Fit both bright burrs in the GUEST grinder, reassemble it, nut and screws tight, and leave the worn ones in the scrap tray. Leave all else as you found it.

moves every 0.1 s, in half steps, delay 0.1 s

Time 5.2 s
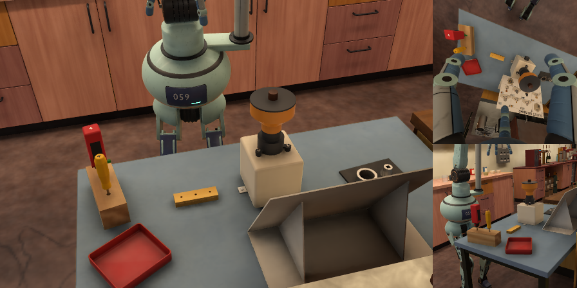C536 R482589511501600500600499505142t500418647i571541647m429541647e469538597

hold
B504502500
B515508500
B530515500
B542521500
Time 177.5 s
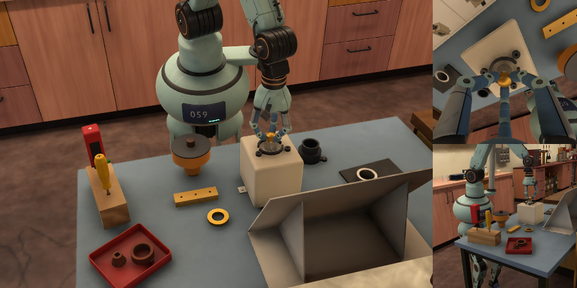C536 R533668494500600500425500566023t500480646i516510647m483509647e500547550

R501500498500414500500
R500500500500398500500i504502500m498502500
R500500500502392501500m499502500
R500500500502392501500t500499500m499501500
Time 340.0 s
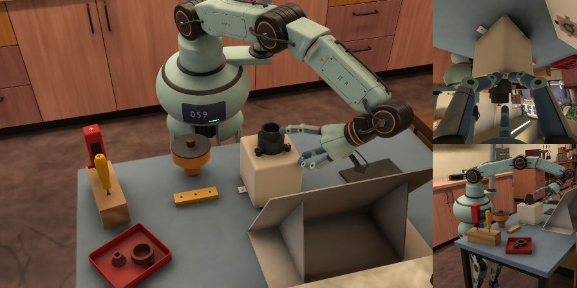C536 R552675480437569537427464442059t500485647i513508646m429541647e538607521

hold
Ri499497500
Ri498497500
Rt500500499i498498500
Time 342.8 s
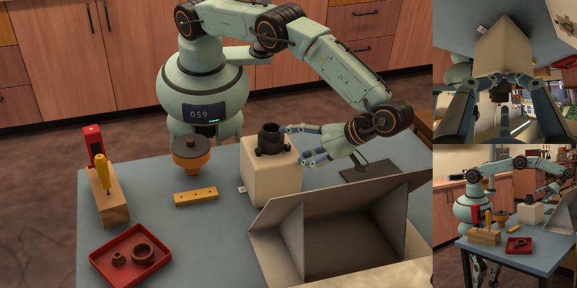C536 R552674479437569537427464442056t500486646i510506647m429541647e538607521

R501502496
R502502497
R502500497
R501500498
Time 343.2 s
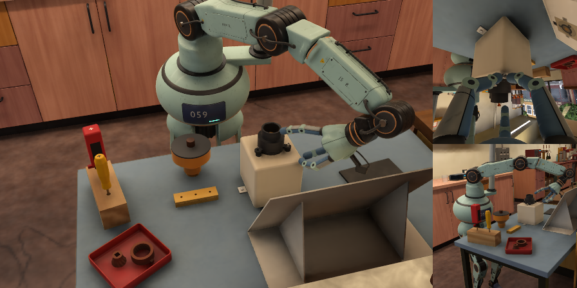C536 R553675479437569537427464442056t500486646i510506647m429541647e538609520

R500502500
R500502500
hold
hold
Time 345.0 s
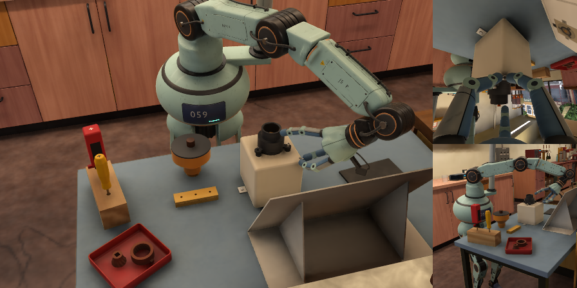C536 R553676478437569537427464442055t500486647i510506647m429541647e538610520

Ri502498499
Rt500500501i504499500
Rt500503500i503500500
R500498500t500504500i502501500
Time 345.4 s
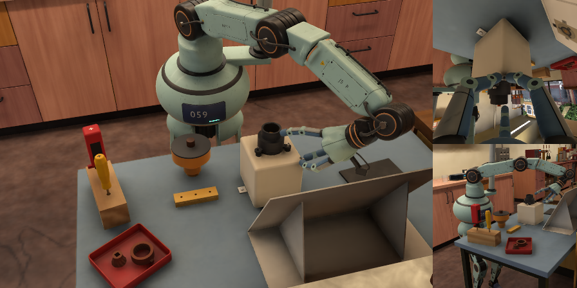C536 R553676478437569537427464442057t500485646i512504647m429541647e538610520

R500496500t500502500i499502500
R499494502t500500501i498501500
hold
R500498500t500499500
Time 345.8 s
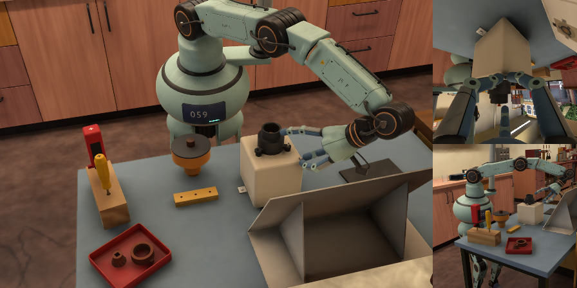C536 R553675479437569537427464442056t500488647i511506647m429541647e538609520

Ri499500500
R500500500
R500500500501496498500t500499500
R500500500502492497500
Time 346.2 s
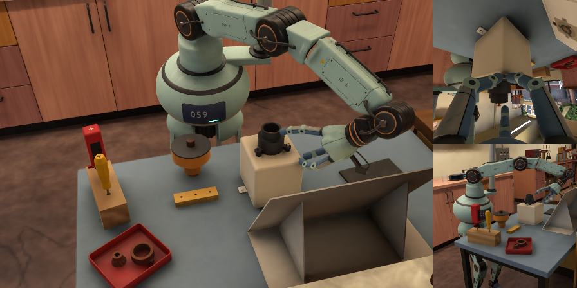C536 R553675479437569536427464441055t500487646i510506647m429541647e538609521

R502500501502488497500
R502500501504486495500
R502498501506484495500
R500500500506482495500
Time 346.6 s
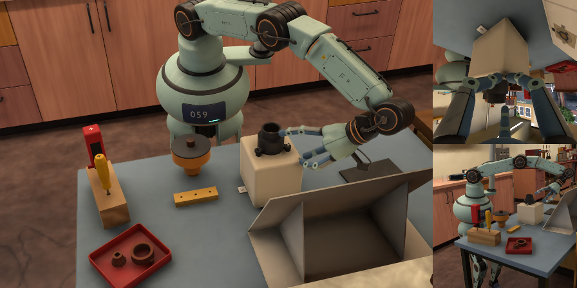C536 R553675479436570532433469433056t500486647i510506647m429541647e539605522

R500500500505482494500
R502498501505482494500
R502500501505480494500
R501500498505480494500
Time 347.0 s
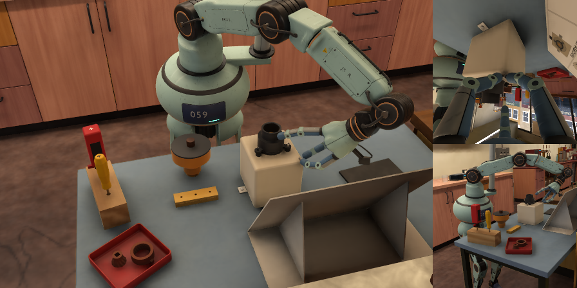C536 R553675478435572525442474423056t500486647i510506647m429541647e539600524

R500500500506480495500
R502500501506482495500
R502500501505482494500
R502500501504484495500
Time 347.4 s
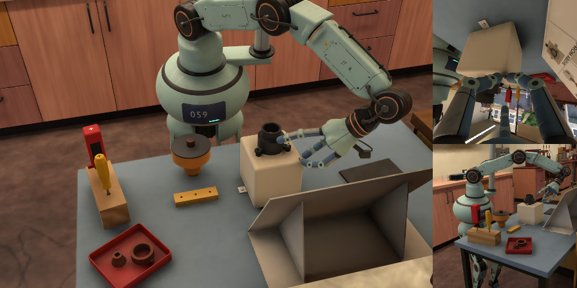C536 R553675478435574519453480414056t500486647i510506647m429541647e538596525

R500498500504486495500
R500500500504488495500
R500500500502492497500
hold
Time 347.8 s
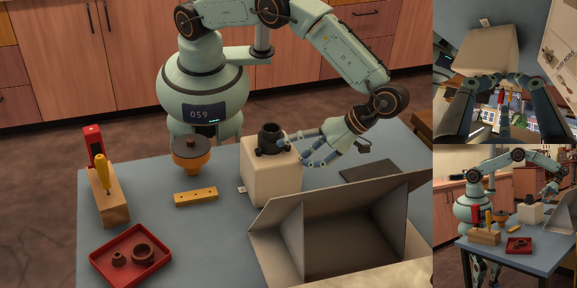C536 R553675478436575515460484410056t500486647i510506647m429541647e538593526

hold
R501500498499508502500
R501500498495514504500
R498500499492518504500
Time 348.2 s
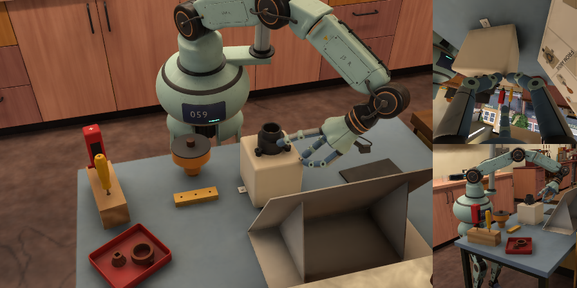C536 R553675478436575517456482412056t500486647i510506647m429541647e538594526

R500500500492520504500
R500498500492522504500
R498498499491524506500
R500498497490526507500
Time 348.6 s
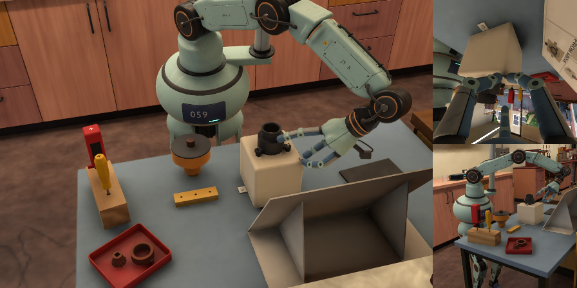C536 R553674478436574523442474422056t500486647i510506647m429541647e538598524

R501500498491528506500
R498498499491528506500
R498498499490530507500
R498500499488530506500
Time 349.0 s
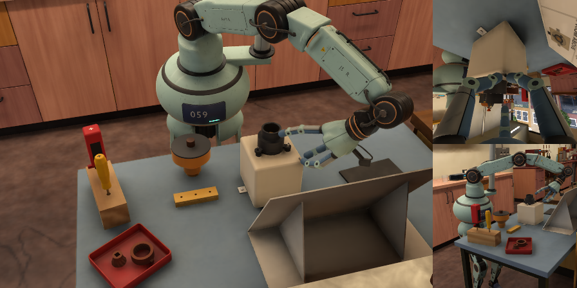C536 R553674478439573531429466439056t500486647i510506647m429541647e538603522

R498500499488530506500
R498500499490530507500
R498502499490530507500
R497500500488528506500
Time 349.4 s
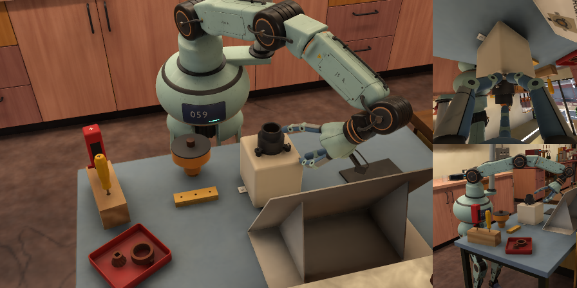C536 R553674478443573538419458460056t500486647i510506647m429541647e536606520

R497500500488528506500
R498500499491526506500
R498502499491524506500
R497502500491524506500
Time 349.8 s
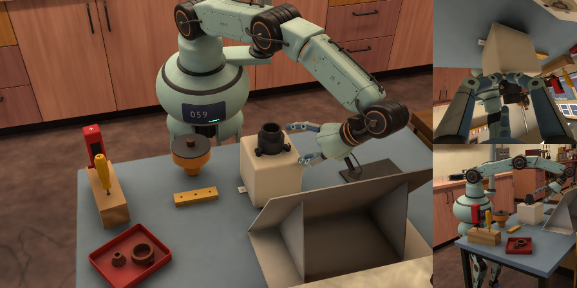C536 R553674478448573543415451480056t500486647i510506647m429541647e535607518

R497500500492522504500
R498500499495518504500
R500502500495514504500
R500502500496508502500
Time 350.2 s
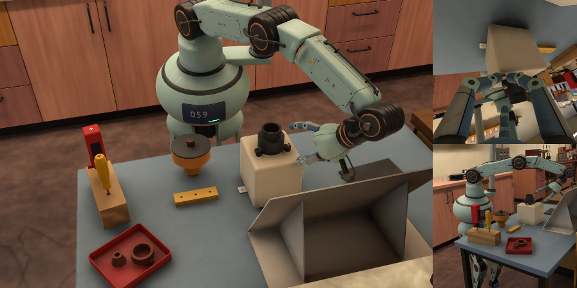C536 R553675478452574547415448495056t500486647i510506647m429541647e533607518

hold
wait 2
Rt500496500
hold
Rt500497500
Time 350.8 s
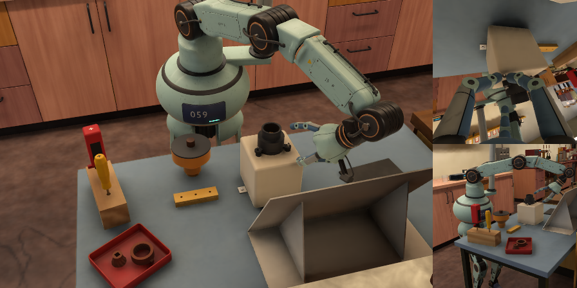C536 R552674478452574547415448496058t500484647i510506647m429541647e533607517

hold
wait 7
R499500502499500502500
R499502502498498503500
R500502503
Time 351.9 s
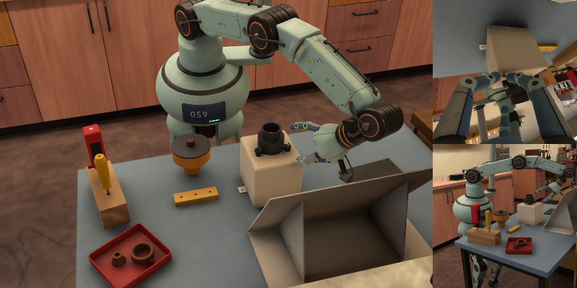C536 R552675478451574546415447496058t500483647i510506647m429541647e533606518

R500500503499498502500
R499500502498496503500
R499502502498496503500
R500502503498496503500
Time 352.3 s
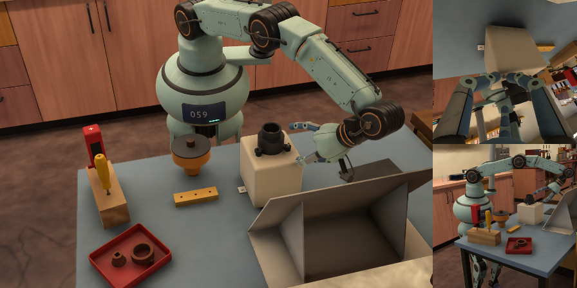C536 R552675479449574544417445495058t500483647i510506647m429541647e534605519

R500502503
R499502504499498504500
R500502503499496504500
R502502504498496503500
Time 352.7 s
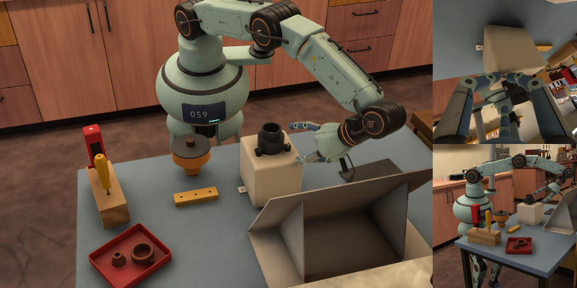C536 R552675479446573542418443493058t500483646i510506647m429541647e535605519

R500502503498498503500t500499501
R502500501498498503500
hold
R503500502499498502500
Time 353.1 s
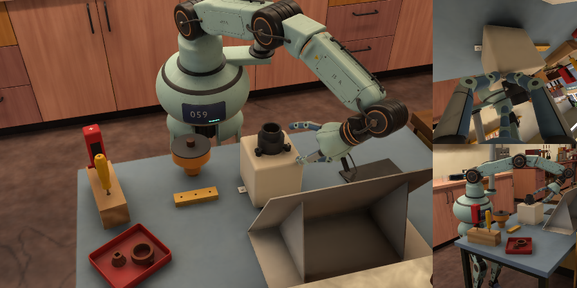C536 R552675480444572540419441493059t500482647i510506647m429541647e536604520

R503502502499496502500t500501500
R502502501499498502500t500501499
R500500500
hold
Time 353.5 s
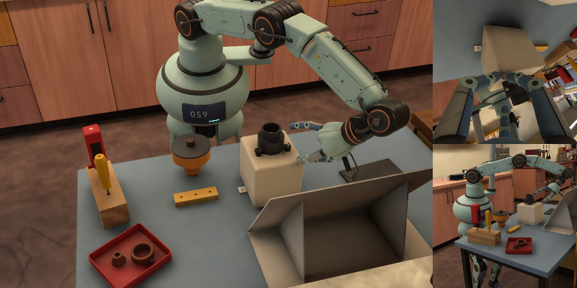C536 R553676480442572538420440492058t500483647i510506647m429541647e536604520

hold
hold
hold
hold
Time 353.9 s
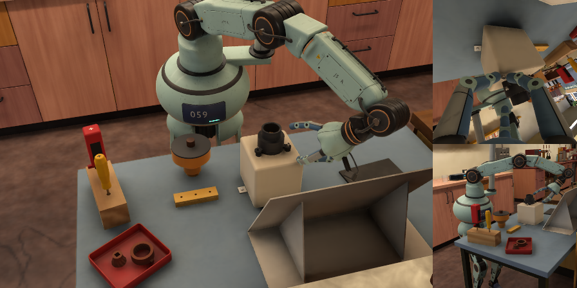C536 R553675480442572538420440492058t500483646i510506647m429541647e536604520

hold
R499500502
hold
R500500503
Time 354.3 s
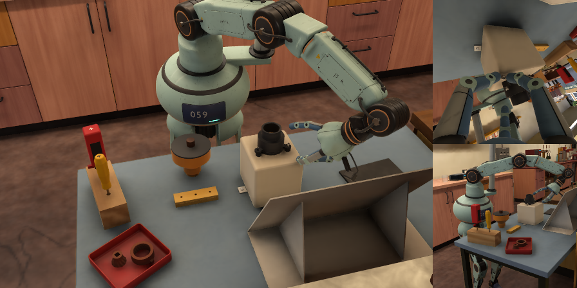C536 R553675480442572538420440492058t500483646i510506647m429541647e536604520

hold
hold
hold
Rt500502500i498499500
